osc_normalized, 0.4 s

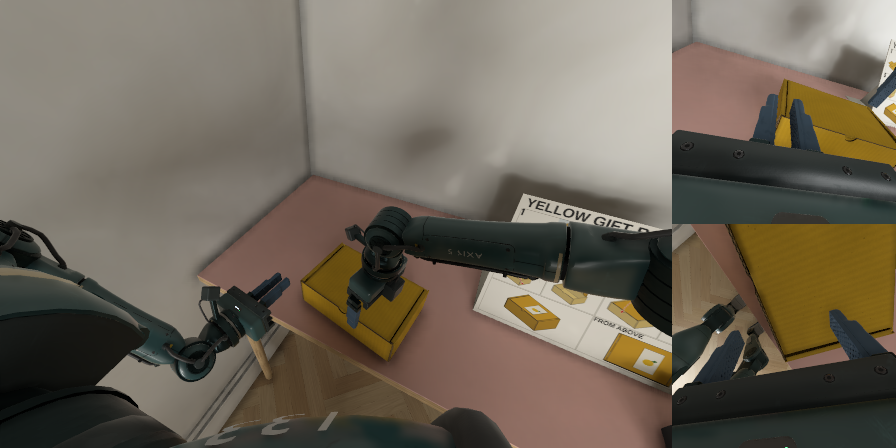R 424 96 128, 3 7 -100, 93 -36 1, 100. L 399 295 125, 97 -22 -3, -22 -97 9, 16. Base. Head 24 41. Camera 107 35 615, 69 30 -66, 40 -92 0

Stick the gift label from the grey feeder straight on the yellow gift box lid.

[-0.101, -0.457, -0.002, 0.301, -0.038, -0.326, -0.67, 0.000, 0.000, 0.000, 0.000, 0.000, 0.000, 0.71, 0.000, 0.000, 0.000, 0.000, 0.000]
